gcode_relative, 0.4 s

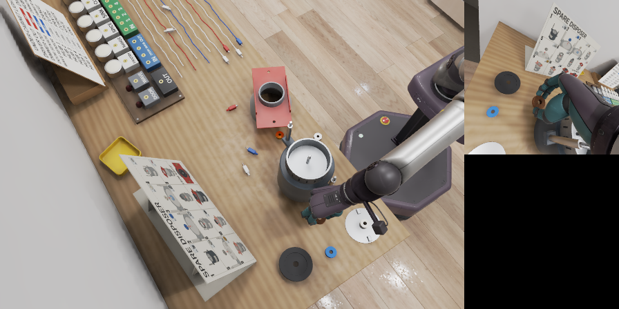R 715 130 172, 0 0 -100, 92 -38 0, 26, tips 15 25 124, 24 66 125, 6 67 125, -10 43 55, -22 42 51. Base. Camera 1023 260 1207, -18 -37 -91, -85 53 -5

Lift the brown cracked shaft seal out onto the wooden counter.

G91 G1 X8.0 Y17.4 Z-85.5 A-0.5 B-0.1 C-7.1 S11.1
